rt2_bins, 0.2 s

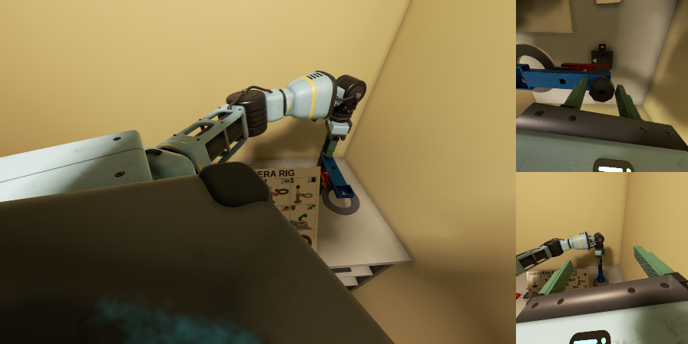R 379 -63 1371, 52 85 -7, 84 -50 20, 110. L 616 373 1021, 0 0 -100, 65 76 0, 51. Base. Head 57 43. Camera 111 70 1400, 39 61 -69, 84 -54 0

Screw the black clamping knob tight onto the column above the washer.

0 128 128 128 128 128 128 0 128 128 128 128 128 127 230 128 128 128 128 128
